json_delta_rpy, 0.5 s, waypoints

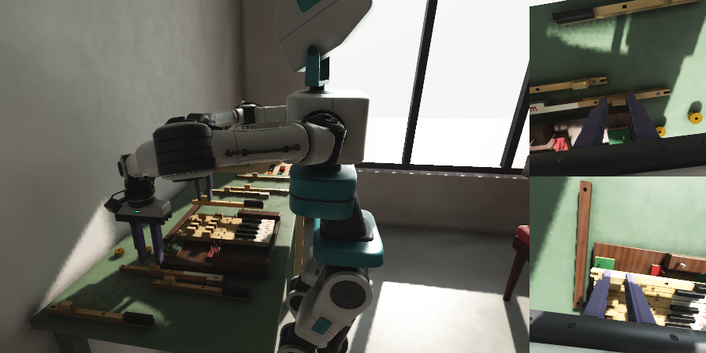R 442 -1 113, 0 -1 -100, -100 -2 0, 25. L 477 296 60, 0 0 -100, 100 2 0, 36. Base. Camera 48 871 525, 19 -92 -34, -98 -20 -1

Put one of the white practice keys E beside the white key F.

{"right": {"position": {"x": -0.2, "y": 5.5, "z": -11.0}, "rotation": {"roll": 0.4, "pitch": -0.3, "yaw": 0.1}, "grip": 0.12}, "left": {"position": {"x": 0.0, "y": -0.4, "z": 0.4}}, "base": {"forward": -0.1, "left": 0.0, "turn_left": 0.0}}
